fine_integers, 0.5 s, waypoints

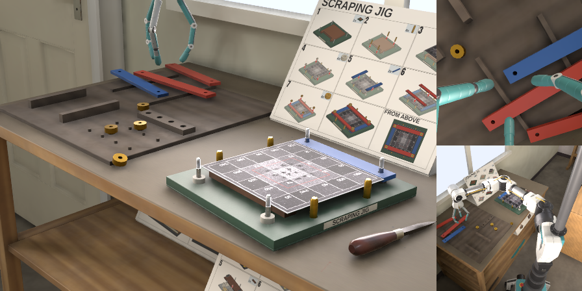R 644 -358 106, -4 2 -100, 100 -8 -4, 65, tips 0 -32 200, 37 21 200, -37 21 200. Base. Camera -891 -947 508, 90 26 -36, 28 -96 0
64447,-35826,10611,-22738,-21054,187,6539,0,-3203,20022,3717,2123,19985,-3672,2129,19977,0,0,0

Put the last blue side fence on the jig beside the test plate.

71097,-26717,9024,-27286,-14710,354,6528,0,-3190,20022,3646,2202,20002,-3650,2107,19973,-4,35,2
